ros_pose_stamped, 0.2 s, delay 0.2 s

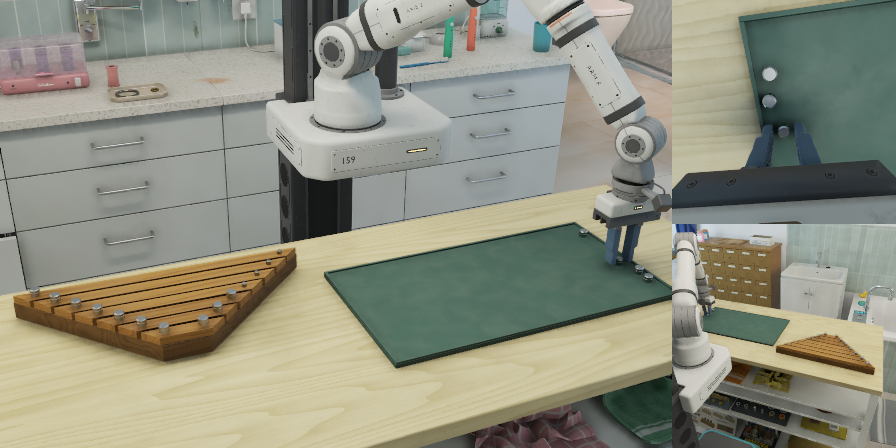R 587 324 26, 0 0 -100, -1 -100 0, 26. Base. Camera 1626 -635 746, -83 32 -45, 36 93 1
pose: {position: {x: 0.5867, y: 0.3237, z: 0.0258}, orientation: {x: 1.000, y: -0.004, z: 0.001, w: 0.002}}
gripper: {position: 0.0261}
base: {forward: 0.0000, left: 0.0000, turn_left: 0.000}

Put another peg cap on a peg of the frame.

pose: {position: {x: 0.5869, y: 0.3238, z: 0.0231}, orientation: {x: 1.000, y: -0.004, z: 0.002, w: 0.001}}
gripper: {position: 0.0001}
